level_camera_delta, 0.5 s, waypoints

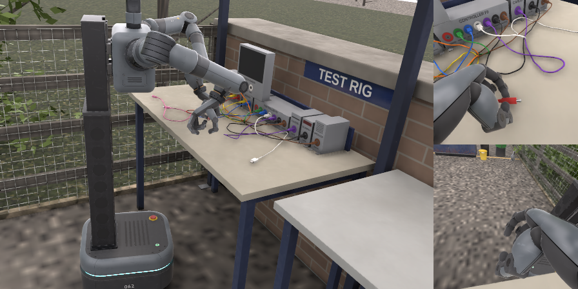R -8 578 1364, 15 88 -45, -99 15 -4, 18, tips 17 23 108, 26 71 109, 6 44 75, -13 40 67. L 11 690 1817, -7 88 -47, -93 -23 -28, 0, tips 17 -33 108, 25 -55 109, 6 -44 66, -13 -41 58. Base. Camera 1568, 3 41 91, 100 -7 0

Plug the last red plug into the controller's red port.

R500500500500500500501t500500500i500500500m500500500r500500500 L524454523498457504500t502492497i499507496m500499498r500499499 B500500500
